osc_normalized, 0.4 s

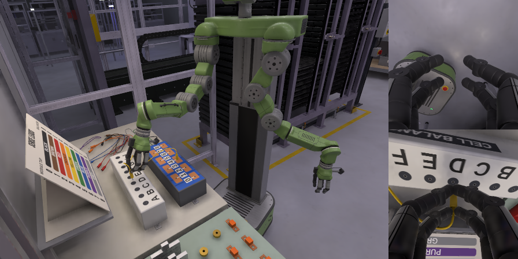R 722 -104 987, 42 -4 -91, 10 100 0, 0, tips 18 -5 146, 18 6 147, -18 8 147, -18 -9 147. L 10 487 667, 0 0 -100, 89 46 0, 26, tips 18 21 147, 18 -21 147, -18 -21 147, -18 21 147. Base. Camera 1122 605 1586, -65 -58 -49, -64 76 -6

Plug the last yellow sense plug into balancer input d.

[0.002, 0.000, -0.087, -0.002, 0.003, 0.013, 1.00, 0.000, 0.000, 0.000, 0.000, 0.000, 0.000, 0.000, 0.000, 0.000, 0.000, 0.000, 0.000, 0.000, 0.000, 0.000, 0.000, 0.000, 0.000, 0.59, 0.000, 0.000, 0.000, 0.000, 0.000, 0.000, 0.000, 0.000, 0.000, 0.000, 0.000, 0.000, 0.000, 0.000, 0.000]
